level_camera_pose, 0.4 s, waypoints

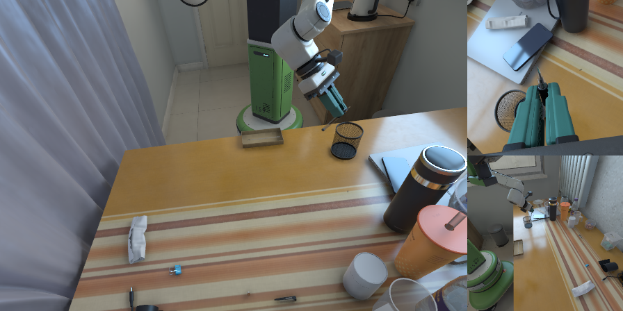R 241 400 548, 55 74 -38, -68 13 -73, 10. Camera 620, -7 70 71, 99 10 0
R560600387555574462432513427010

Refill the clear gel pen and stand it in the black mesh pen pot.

R586601398573553457449501414000
